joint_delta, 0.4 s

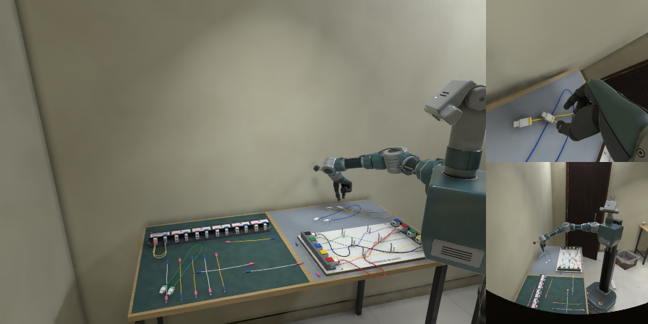R joints 81 58 -100 52 62 -89 103, 521 -595 77, -13 5 -99, -28 -96 -1, 13, tips 15 27 125, 15 67 126, 6 43 74, -10 40 66, -21 39 59. Torso joints 697. Base. Camera 89 929 745, 55 -78 -29, -82 -57 -2

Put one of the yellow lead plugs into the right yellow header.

R487480501460502510496499t500500500i500500500m500500500r500500500l500500500 B500500500
